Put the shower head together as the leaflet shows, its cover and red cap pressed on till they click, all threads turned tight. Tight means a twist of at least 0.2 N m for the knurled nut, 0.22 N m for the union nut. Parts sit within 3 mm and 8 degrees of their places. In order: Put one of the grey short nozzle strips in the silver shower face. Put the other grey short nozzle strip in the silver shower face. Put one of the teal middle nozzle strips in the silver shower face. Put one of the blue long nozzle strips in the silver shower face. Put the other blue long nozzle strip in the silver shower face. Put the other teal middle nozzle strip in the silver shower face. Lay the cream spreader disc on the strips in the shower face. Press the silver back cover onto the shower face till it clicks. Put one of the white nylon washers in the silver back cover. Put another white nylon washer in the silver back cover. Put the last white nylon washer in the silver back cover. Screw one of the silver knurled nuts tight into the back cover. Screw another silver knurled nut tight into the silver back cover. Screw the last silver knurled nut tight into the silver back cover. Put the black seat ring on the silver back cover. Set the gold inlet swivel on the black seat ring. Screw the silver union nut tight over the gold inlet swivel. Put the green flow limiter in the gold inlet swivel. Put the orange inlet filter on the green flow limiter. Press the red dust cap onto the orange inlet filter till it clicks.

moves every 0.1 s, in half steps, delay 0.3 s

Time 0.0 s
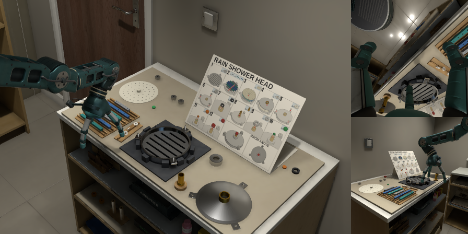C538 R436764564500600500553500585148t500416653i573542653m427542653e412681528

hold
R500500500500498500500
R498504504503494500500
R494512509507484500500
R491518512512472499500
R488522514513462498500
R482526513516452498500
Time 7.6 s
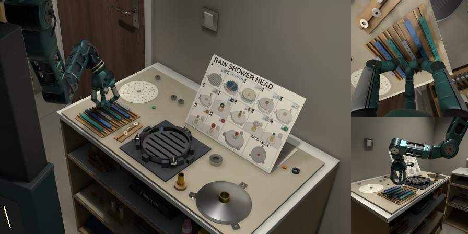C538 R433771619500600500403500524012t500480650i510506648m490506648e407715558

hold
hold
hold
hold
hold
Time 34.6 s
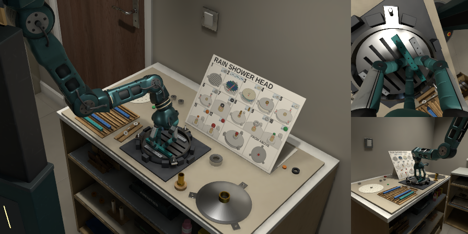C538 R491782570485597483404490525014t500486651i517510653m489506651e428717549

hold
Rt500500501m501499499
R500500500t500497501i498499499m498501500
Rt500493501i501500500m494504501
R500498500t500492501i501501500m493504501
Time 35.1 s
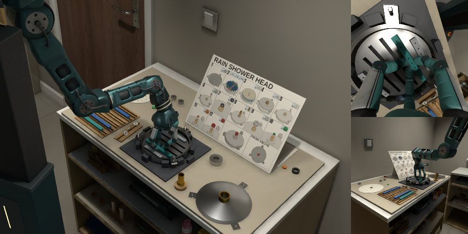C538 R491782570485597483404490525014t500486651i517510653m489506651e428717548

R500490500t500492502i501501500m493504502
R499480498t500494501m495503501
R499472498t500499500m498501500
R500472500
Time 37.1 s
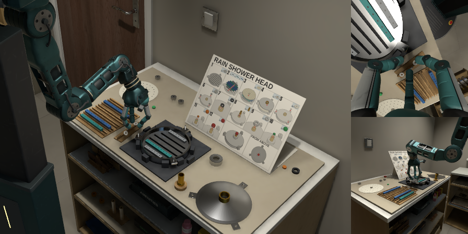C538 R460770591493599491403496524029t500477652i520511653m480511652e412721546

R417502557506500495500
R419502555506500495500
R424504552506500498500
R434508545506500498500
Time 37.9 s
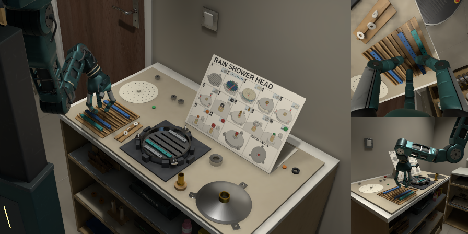C538 R428773613501600500403501524029t500477652i520511653m480511652e405720552

hold
hold
R500512497502498499500
R499524496
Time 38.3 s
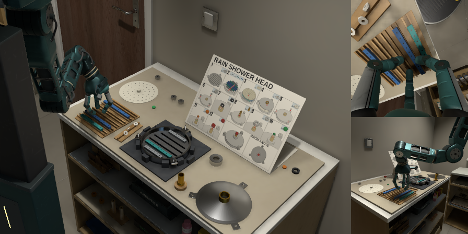C538 R428775614500600500403500524029t500477652i520511653m480511652e405720553

R499532498
R499534498
R500526500
R500516500
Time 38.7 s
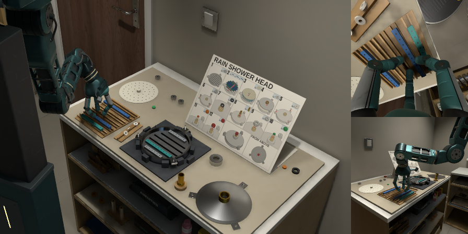C538 R427779613500600500403500523029t500477652i520511653m480511652e405720552

R500508500
hold
hold
hold
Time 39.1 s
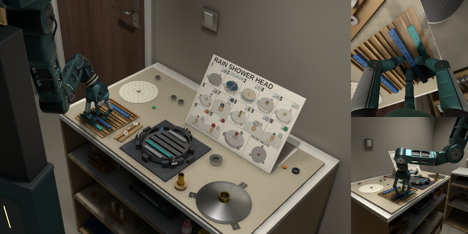C538 R427783614500600500403500523028t500477652i519511652m480511652e405720552

R499502498i502501501
Ri503502501
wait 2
Rt500505500i498499501m504498500
Ri497498501
Rm504498500
R500502500t500505500i496498500m504498500
Rt500499500i501500500m504497500
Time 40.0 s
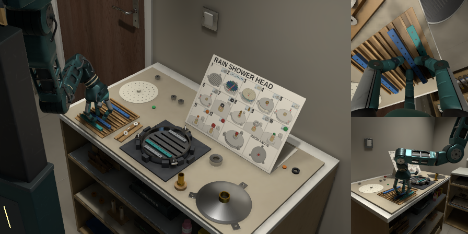C538 R427783613500600500403500523023t500480652i516509652m482510652e405720552

Rt500499500m505497500
Rm505497500
Rm506497499
Rm507496499
Rt500502499i498499499m504498498
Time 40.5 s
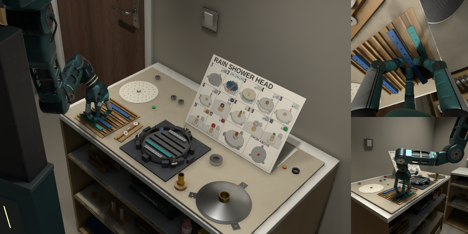C538 R427783613500600500403500523020t500481653i516509653m486508653e405720552

Rt500504499i495497498m506497497
hold
Rt500502499m505497497
hold
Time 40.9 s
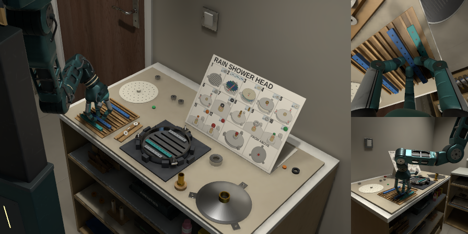C538 R427783613500600500403500523018t500482652i517510653m488507654e405720552

hold
hold
R500484500
R502464499
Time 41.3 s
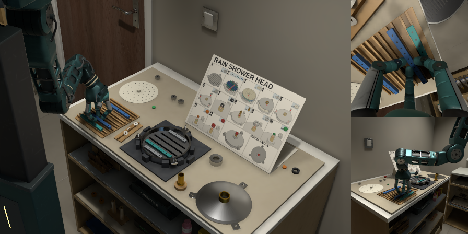C538 R427783613500600500403500523016t500484651i516509652m488507653e405720552

R508440497
R519426488498500501500
R548440474497500502500
R577466460495500504500
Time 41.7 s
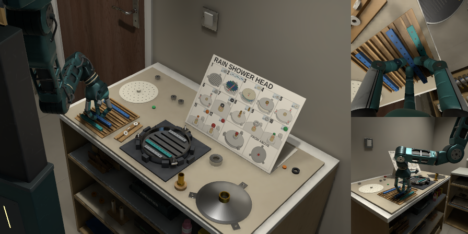C538 R428778613500600500403500523016t500484651i517510653m489507653e405720551

R593486451495500504500
R596496448495500504500
R593500448495500504500
R592500449495500504500
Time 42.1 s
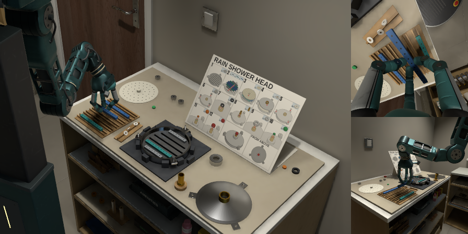C538 R440767606498600498403498523016t500484651i517510653m489507653e408721548

R594500449494500502500
R594500449494500502500
R594500449494500502500
R594500449494500502500
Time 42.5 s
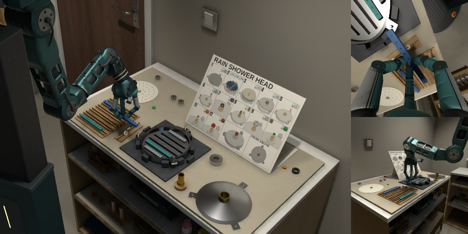C538 R460767594494600495403495524016t500484651i517510653m489507653e413720547

R592502449495500504500
R588508451497500502500
R573528461496500501500
R554548472
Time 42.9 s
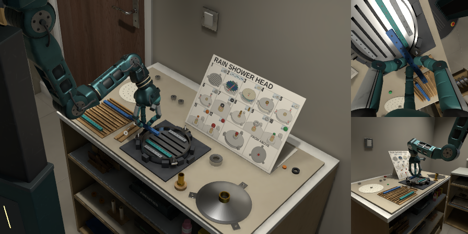C538 R481767583491599490403493524016t500484651i517510653m489507653e422719549

R528550487
R506540498
R498522501
hold
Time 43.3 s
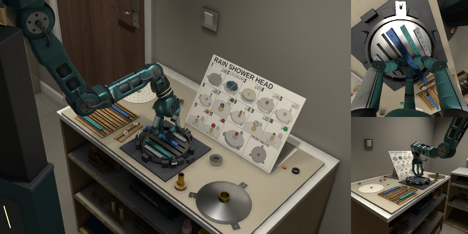C538 R495774574489599488403492524016t500484651i517510653m489507653e430716549

hold
hold
R500504500497504502500
R501508502495506506500
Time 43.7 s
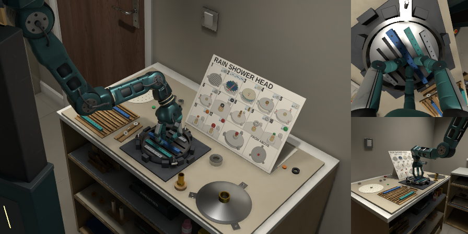C538 R495779574490599488403493524016t500484651i517510653m489507653e429716549

R500510503
R498512501
R499512498
R499512498
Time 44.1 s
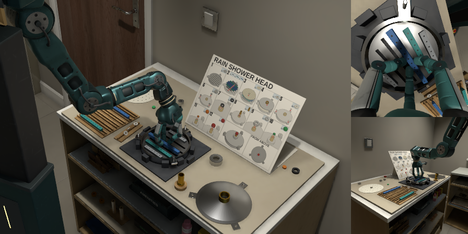C538 R496780575487598486404491527016t500484651i517510653m489507653e431715551

hold
hold
hold
R500500500t500499500i497498498m501499499
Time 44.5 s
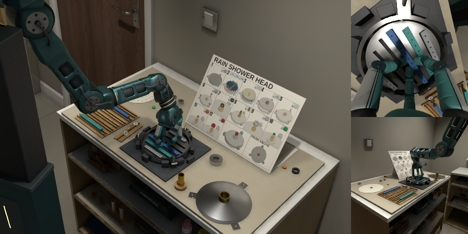C538 R495782575487598486404491527015t500484651i517510653m489506652e431715551

Rt500496501i500500499m496502500
R500498500t500495501i502501499m492504500
R500488500t500495501i502501500m492505500
R500478500m493504500
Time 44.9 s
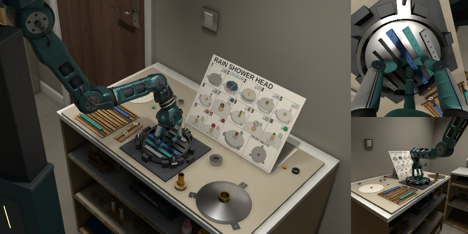C538 R495782575487598486404491527016t500483651i517510653m489506652e431715551

R500472500m497502500
R500472500
R500482500m501500500
hold
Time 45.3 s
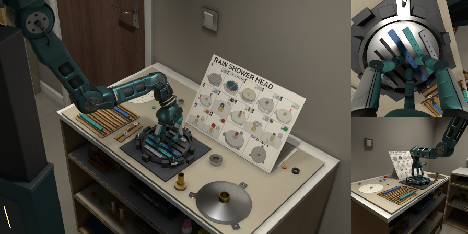C538 R495779574487598486404491527027t500478652i519511652m481511652e431716551

hold
hold
R486498515t500499500i501501500m499500500
R471496532502500499500
R453496550504500495500
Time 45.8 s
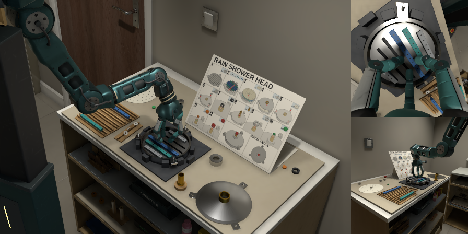C538 R495776574487598486404491527027t500478652i519511652m481511652e431716551

R437496567504500495500
R429494575506498495500
R426492578506498495500
R426492578506500495500
